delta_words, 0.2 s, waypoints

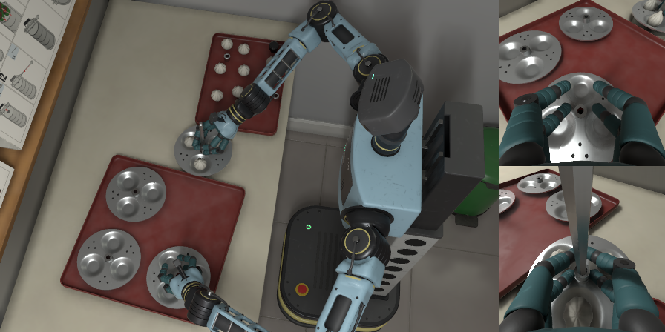R -102 1586 836, -71 57 -41, -50 1 87, 0, tips 19 -5 131, 19 8 131, -19 18 131, -19 -17 131. L -155 1573 459, -39 67 63, 85 0 53, 29, tips 19 22 131, 19 -23 131, -19 -23 131, -19 23 131. Base. Camera 2390, 2 90 44, 100 -3 0

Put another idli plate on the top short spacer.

R right 1 near 1 cw 1t500504498i500495497m500496499r500506498 L right 0 close 1t500500500i500500500m500501500r500500500 B501500500
